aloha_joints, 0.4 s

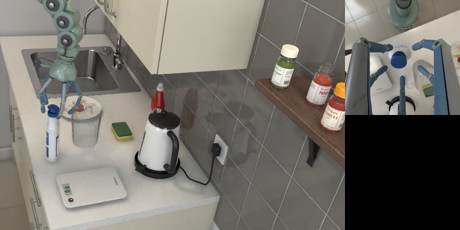R joints 36 13 -13 21 23 21 -48, 419 -170 213, -14 5 -99, 96 27 -12, 83, tips 0 -48 192, 46 -15 191, 28 38 191, -28 39 191, -46 -15 191. Torso joints 350. Camera 131 -1548 1100, 41 74 -52, 91 -40 15
[0.627, 0.228, -0.232, 0.374, 0.400, 0.367, -0.831, 0.46, 0.000, -0.048, 0.192, 0.046, -0.015, 0.191, 0.028, 0.038, 0.191, -0.028, 0.039, 0.191, -0.046, -0.015, 0.191, 0.350]

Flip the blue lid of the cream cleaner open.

[0.477, 0.155, -0.160, 0.483, 0.457, 0.221, -0.934, 0.46, 0.000, -0.048, 0.192, 0.046, -0.015, 0.191, 0.028, 0.039, 0.191, -0.029, 0.039, 0.191, -0.046, -0.015, 0.191, 0.350]
